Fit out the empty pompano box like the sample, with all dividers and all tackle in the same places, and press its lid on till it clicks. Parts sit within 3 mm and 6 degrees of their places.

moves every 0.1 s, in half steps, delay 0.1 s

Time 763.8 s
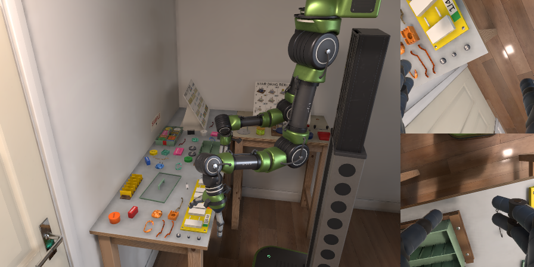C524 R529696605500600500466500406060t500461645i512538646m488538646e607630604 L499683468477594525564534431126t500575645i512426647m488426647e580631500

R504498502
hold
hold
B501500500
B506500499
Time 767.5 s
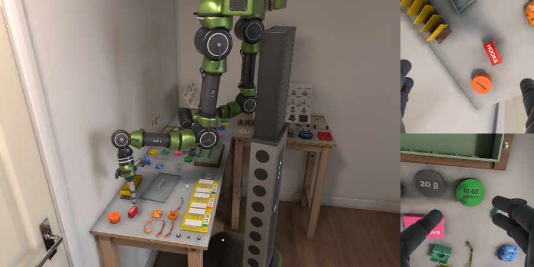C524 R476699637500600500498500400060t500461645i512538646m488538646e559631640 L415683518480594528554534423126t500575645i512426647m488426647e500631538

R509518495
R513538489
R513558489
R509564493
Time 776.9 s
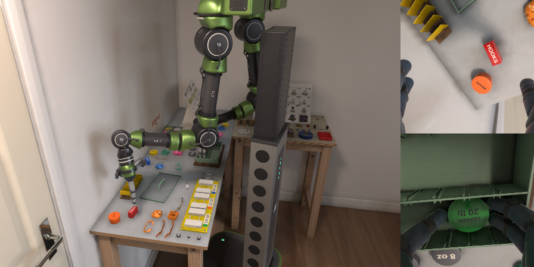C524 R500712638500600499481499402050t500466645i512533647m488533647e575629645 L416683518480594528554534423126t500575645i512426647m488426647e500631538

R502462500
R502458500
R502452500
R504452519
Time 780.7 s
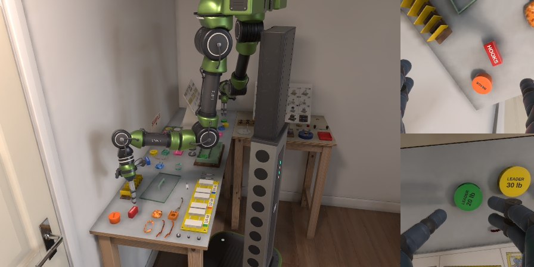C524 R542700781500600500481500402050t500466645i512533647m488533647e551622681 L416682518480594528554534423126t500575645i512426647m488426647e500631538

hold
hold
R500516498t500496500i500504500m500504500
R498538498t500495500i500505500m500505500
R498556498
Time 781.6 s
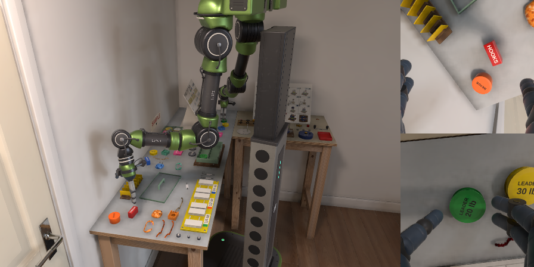C524 R541711781500600500481500402059t500461645i512537647m488538647e550619686 L416682518480594528554534423126t500575645i512426647m488426647e500631538

hold
hold
hold
hold
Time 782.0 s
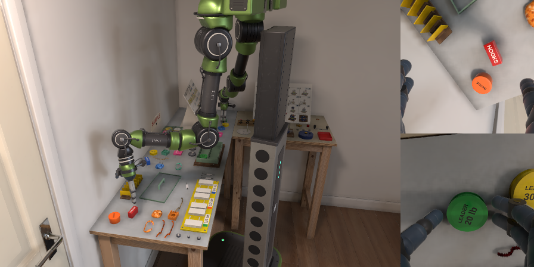C524 R541714781500600500481500402059t500461645i512537647m488538647e550618688 L416682518480594528554534423126t500575645i512426647m488426647e500631538

hold
Rt500505500i500495500m500495500
hold
Rt500505500i500495500m500495500
Rt500505500i500495500m500495500
Rt500505500i500495500m500495500
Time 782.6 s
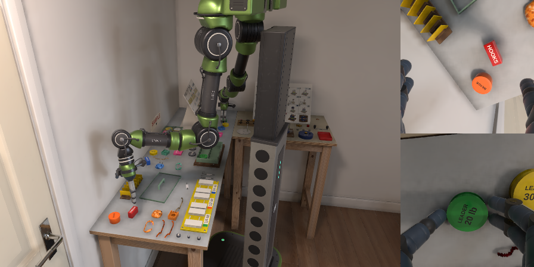C524 R541714781500600500481500402050t500466645i512533647m488533647e550618688 L416682518480594528554534423126t500575645i512426647m488426647e500631538

Rt500505500i500495500m500495500
Rt500505500i500495500m500495500
Rt500502500i500498500m500499500
Rt500506499i500495499m500496499
Rt500510497i500492498m500493498
R500490498t500512497i500491498m500491498
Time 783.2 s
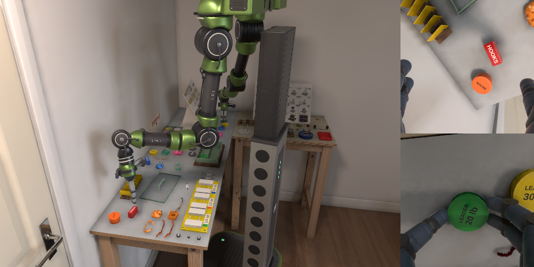C524 R541714781500600500481500402043t500470646i512529647m488530647e550618688 L416682518480594528554534423126t500575645i512426647m488426647e500631538

R500472498t500512497i500490498m500491498
R500454498
R502440498
R496436483
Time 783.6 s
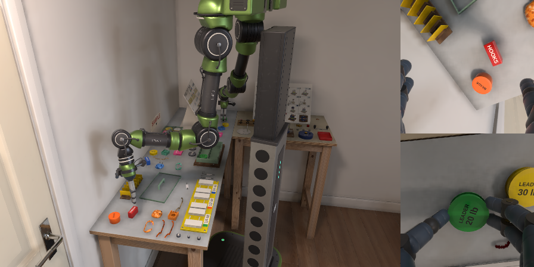C524 R541709781500600500481500402042t500471645i512529647m488529647e550619685 L416682518480594528554534423126t500575645i512426647m488426647e500631538

R484440456
R468454420
R454474387
R446488364
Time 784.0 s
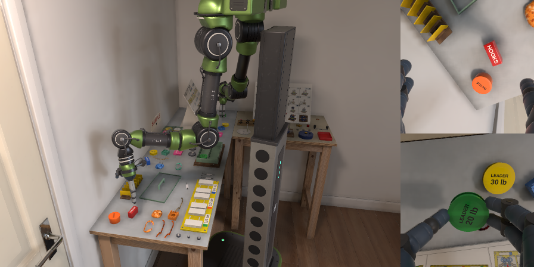C524 R537700773500600500481500402042t500471645i512529647m488529647e551624675 L416682518480594528554534423126t500575645i512426647m488426647e500631538

R441496351
R441498349
R442500347
R444500347
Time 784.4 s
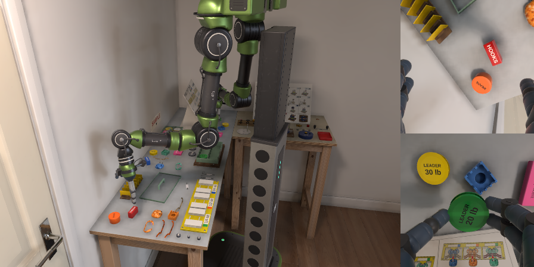C524 R527699748500600501481501402042t500471645i512529647m488529647e552630653 L416682518480594528554534423126t500575645i512426647m488426647e500631538

R448502348
R452502348
R454502346
R458500345
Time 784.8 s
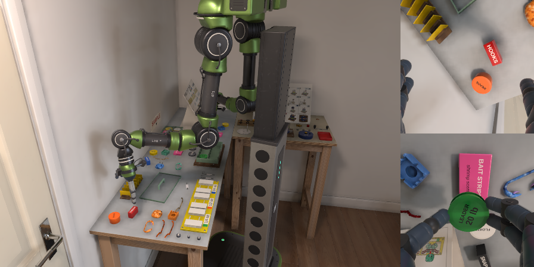C524 R516699722500600501481501402042t500471645i512529647m488529647e560631635 L416682518480594528554534423126t500575645i512426647m488426647e500631538

R462500343
R466500342
R470502342
R474502342
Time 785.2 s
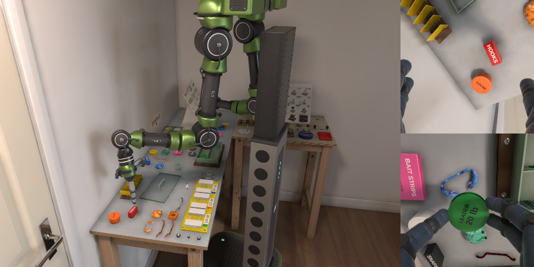C524 R509698695500600501481501402042t500471645i512529647m488529647e573629627 L416683518480594528554534423126t500575645i512426647m488426647e500631538

R478502343
R480502341
R482500341
R482502345496500500500
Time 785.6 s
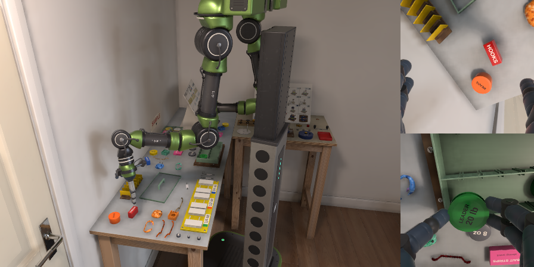C524 R504699667500600502481501402042t500471645i512529647m488529647e584627633 L416683518480594528554534423126t500575645i512426647m488426647e500631538

R483502353
R487510374
R490518404
R494522439
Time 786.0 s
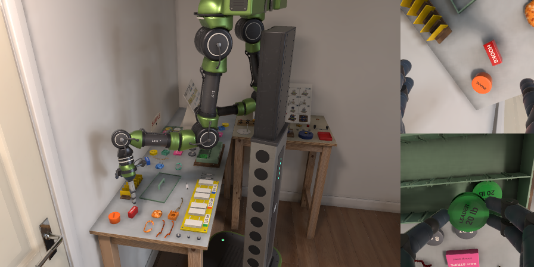C524 R501699644500600501481501402042t500471645i512529647m488529647e581628644 L416683518480594528554534423126t500575645i512426647m488426647e500631538

R497516468
hold
hold
R502500500
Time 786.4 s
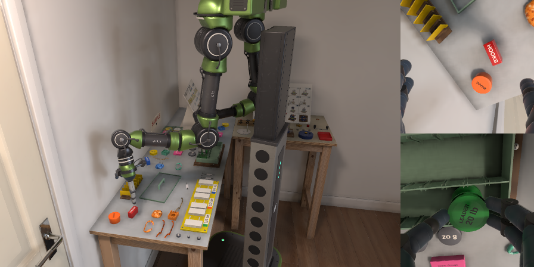C524 R500702638500600500481500402042t500471645i512529647m488529647e577629646 L415683518480594528554534423126t500575645i512426647m488426647e500631538

hold
hold
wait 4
R504512502t500509498i500492498m500492498
R504524502498500502500t500508498m500493498
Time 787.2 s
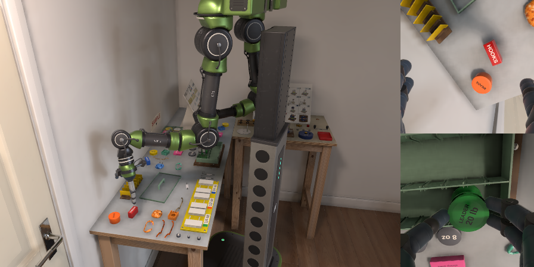C524 R500702638500600500481500402042t500471645i512529647m488529647e577629646 L416683518480594528554534423126t500575645i512426647m488426647e500631538

R502534502t500507499i500493499m500494499
R502532502t500506499
R502522500i500494499
Rm500495500
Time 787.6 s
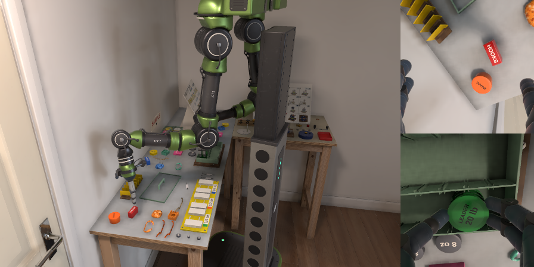C524 R500707638500600499481499402042t500470645i512529647m488529646e577629645 L416683518480594528554534423126t500575645i512426647m488426647e500631538

Rt500506499i500495499
R502500500m500495499
hold
hold
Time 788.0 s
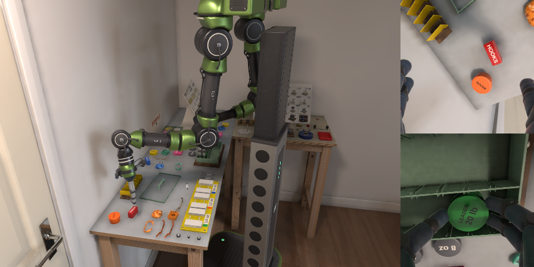C524 R500708638500600499481499402042t500470645i512529647m488529647e576629645 L416683518480594528554534423126t500575645i512426647m488426647e500631538

Rt500503499i500497499m500498499
Rt500501500i500500501m500500501
Rt500498500i500502500m500502500
Rt500497500i500503500m500503500
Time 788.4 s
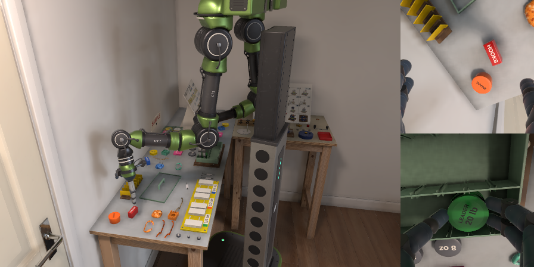C524 R500708638500600499481499402043t500469645i512529647m488530647e576629645 L416683518480594528554534423126t500575645i512426647m488426647e500631538

Rt500496500i500504500m500504500
Rt500495500i500505500m500505500
hold
hold
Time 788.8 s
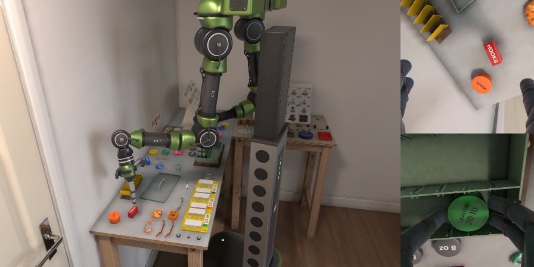C524 R500708638500600499481499402051t500466646i512533647m488534647e576629645 L416683518480594528554534423126t500575645i512426647m488426647e500631538

hold
hold
R502500500494500501500
R504502502482500502500
R506502505467500505500
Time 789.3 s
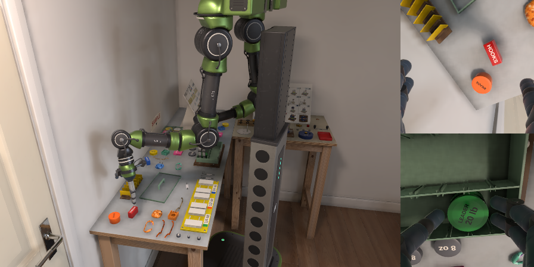C524 R500708638499600497481497402056t500463646i512536647m488536647e577629645 L416683518480594528554534423126t500575645i512426647m488426647e500631538

R505502507461502506500
R503500506459502508500
R504496504459500508500
R500494500461500508500
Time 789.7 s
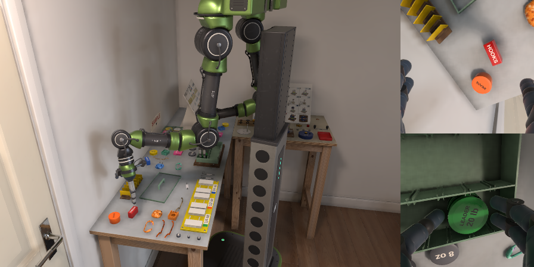C524 R500709638496596474481474405056t500463646i512536647m488536647e582628642 L416682518480594528554534423126t500575645i512426647m488426647e500631538

R499492492467500509500
R498494482477500506500
R497496472488500503500
R497498470
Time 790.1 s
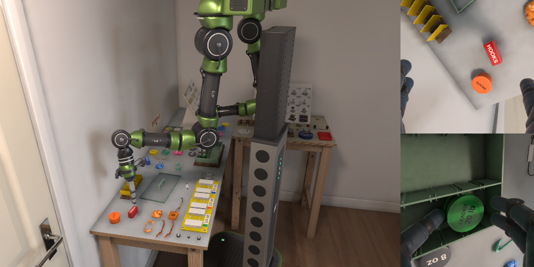C524 R500708636492590457483456412056t500463646i512536647m488536647e584627637 L416683518480594528554534423126t500575645i512426647m488426647e500631538

R497500474
R500500484
R501500492
hold
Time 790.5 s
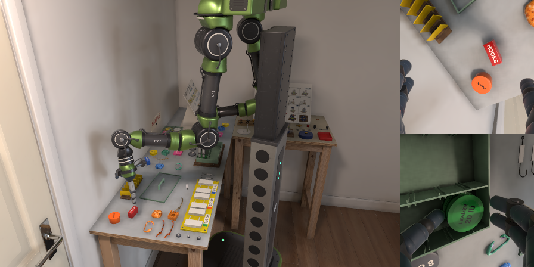C524 R499708632492589456483455412056t500463646i512536647m488536647e584628639 L416683518480594528554534423126t500575645i512426647m488426647e500631538

hold
R502490500506500499500
R502476502514500499500
R502450502
R498432504508498499500
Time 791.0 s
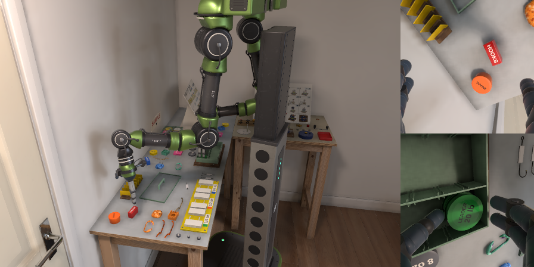C524 R499706632492591459483458411056t500463646i512536647m488536647e584627640 L416683518480594528554534423126t500575645i512426647m488426647e500631538

R471438509506494499500
R436458519510486497500
R396482529516480498500
R369496537520474498500
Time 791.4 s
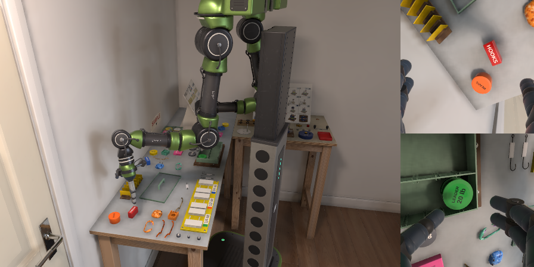C524 R494696634494593464486463408056t500463646i512536647m488536647e581628640 L416682518480594528554534423126t500575645i512426647m488426647e500631538

R355504541522472500500
R351506545522472500500
R353506545522472502500
R355506543524470503500
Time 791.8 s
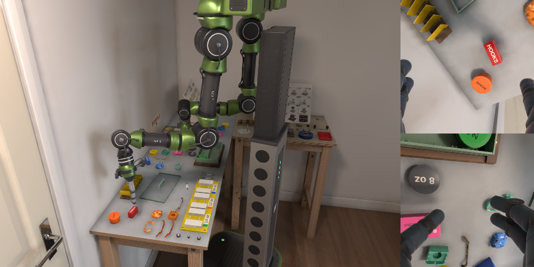C524 R470697642500597475500475403056t500463646i512536647m488536647e557631640 L415683518480594528554534423126t500575645i512426647m488426647e500631538

R355506543524470504500
R355506543523470506500
R363504542521472506500
R375504537519476508500
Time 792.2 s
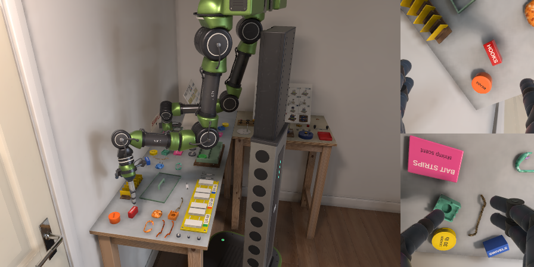C524 R445698650503599488518488402056t500463646i512536647m488536647e532628640 L416683518480594528554534423126t500575645i512426647m488426647e500631538

R400504530515480508500
R427502523512486505500
R460502514508492505500
R483500506
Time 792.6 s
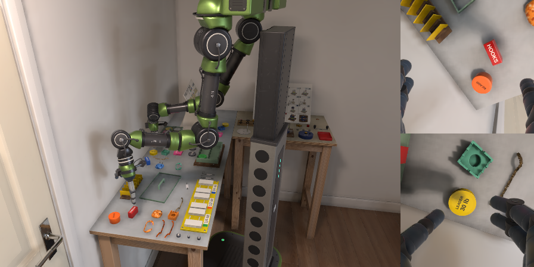C524 R426699657501600498531498405056t500463646i512536647m488536647e514621640 L415683518480594528554534423126t500575645i512426647m488426647e500631539

hold
hold
hold
hold
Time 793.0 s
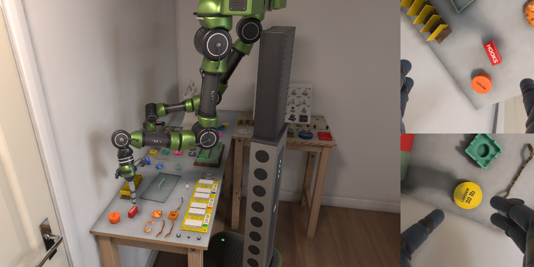C524 R423699657500600500532500405056t500463646i512536647m488536647e512620640 L416683518480594528554534423126t500575645i512426647m488426647e500631539

R504518500t500498500i500502500m500502500
R506538501
R506556501t500498500
R506562501
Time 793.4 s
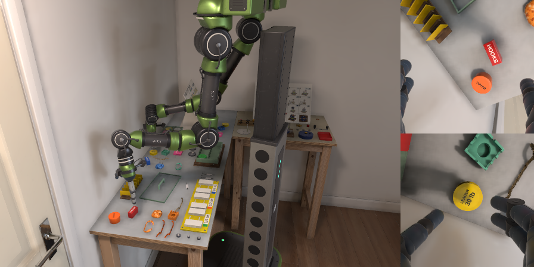C524 R423702657500600500532500405058t500462646i512537647m488537647e512620640 L415683518480594528554534423126t500575645i512426647m488426647e500631539

R504558500
R502544500
R502526500
hold
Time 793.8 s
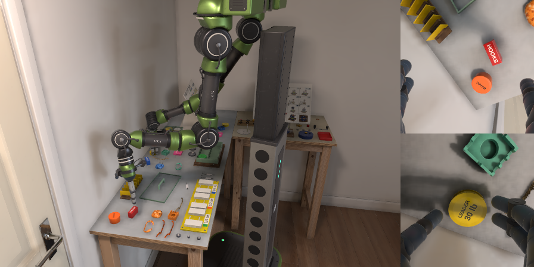C524 R423712657500600500532500405059t500461646i512537647m488538647e506617640 L415683518480594528554534423126t500575645i512426647m488426647e500631539

R504502500500498500500
hold
hold
hold
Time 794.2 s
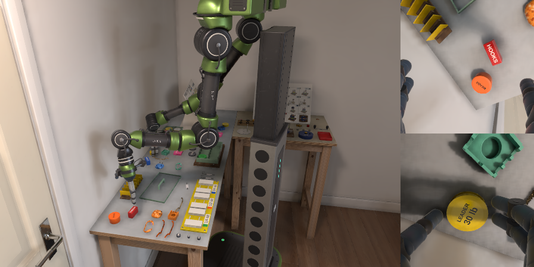C524 R423714657500600500533500406059t500461646i512537647m488538647e505616640 L416683518480594528554534423126t500575645i512426647m488426647e500631539

hold
hold
R504496502
hold
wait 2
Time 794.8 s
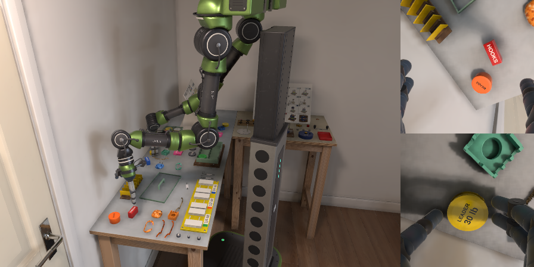C524 R424714657500600500533500406059t500461646i512537647m488538647e505616640 L415683518480594528554534423126t500575645i512426647m488426647e500631539

hold
Rt500505500i500495500m500495500
hold
Rt500505500i500495500m500495500
Rt500505500i500494500m500495500
Rt500505500i500494500m500494500
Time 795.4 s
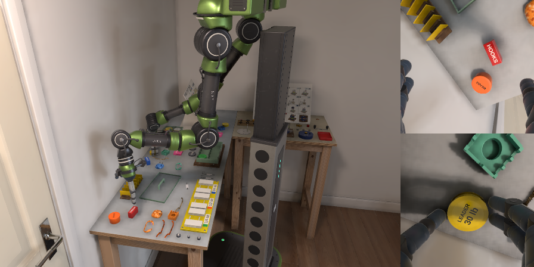C524 R424714657500600500533500406051t500466646i512533647m488533647e506616640 L415683518480594528554534423126t500575645i512426647m488426647e500631539

Rt500505500i500494500m500494500
Rt500502500i500497499m500494499
Rt500502499i500497499m500498499
Rt500507498i500494498m500495498
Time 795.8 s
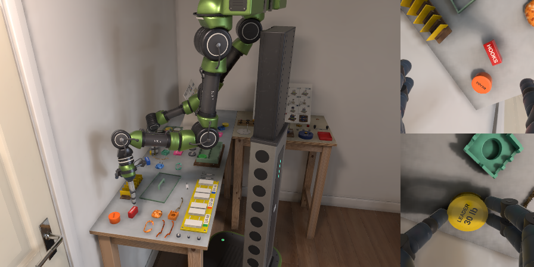C524 R424714657500600500533500406044t500468646i512529647m488529647e506616640 L415683518480594528554534423126t500575645i512426647m488426647e500631539

Rt500512497i500492498m500493498
R502490500t500513497i500491498m500492498
R504472500
R504454500t500511498
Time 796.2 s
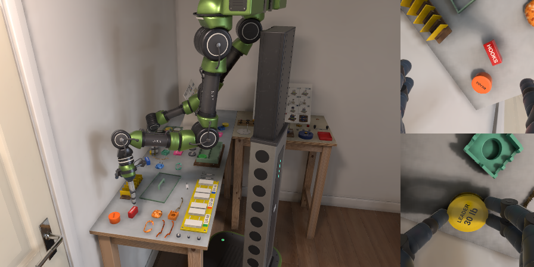C524 R424713657500600500533500406042t500470645i512528647m488528646e506616640 L415683518480594528554534423126t500575645i512426647m488426647e500631539

R504440500
R516436502500504500500
R538442506500510500500
R573458510498516500500
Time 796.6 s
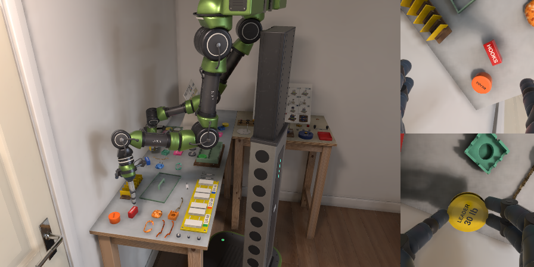C524 R424706657500600500533500406042t500470645i512528647m488528646e512620640 L415683518480594528554534423126t500575645i512426647m488426647e500631539

R607474515498520500500
R631488518500522500500
R643496519500524500500
R647500517500526498500
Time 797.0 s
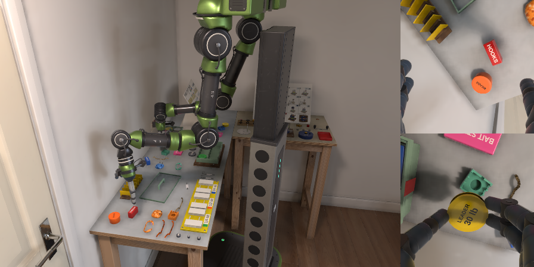C524 R439699659500600500522500402042t500470645i512528647m488528646e529627640 L415683518480594528554534423126t500575645i512426647m488426647e500631539

R647502517500526498500
R645502517500526498500
R645500519500526500500
R645500519500526500500
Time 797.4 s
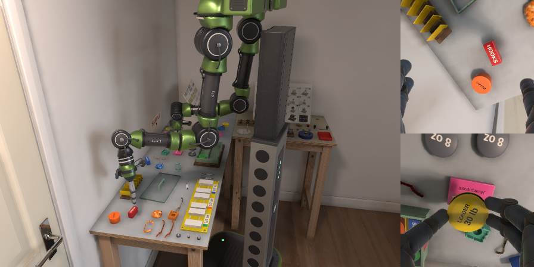C524 R465699661500600500507500400042t500470645i512528647m488528646e552631640 L416683518480594528554534423126t500575645i512426647m488426647e500631538

R645500517500526498500
R639500517500524498500
R627502515500522498500
R605510513500520500500
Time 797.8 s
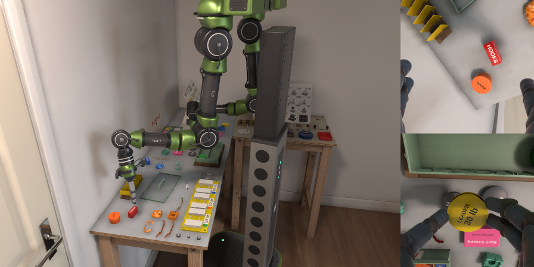C524 R489699664500600500491500400042t500470645i512528647m488528646e573630638 L416682518480594528554534423126t500575645i512426647m488426647e500631538

R578518508500516500500
R548520505
R524514503500504498500
hold
